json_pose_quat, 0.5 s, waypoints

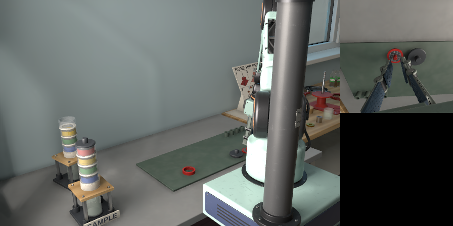R 452 -403 846, 18 5 -98, -25 97 0, 23. Base. Camera -412 620 1436, 76 -55 -34, -60 -80 -3
{"arm": {"position": [0.452, -0.403, 0.846], "rotation": [0.094, -0.125, 0.988, 0.012], "gripper": 0.023}, "base": [0.000, 0.000, 0.000]}

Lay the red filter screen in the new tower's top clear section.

{"arm": {"position": [0.452, -0.405, 0.817]}}
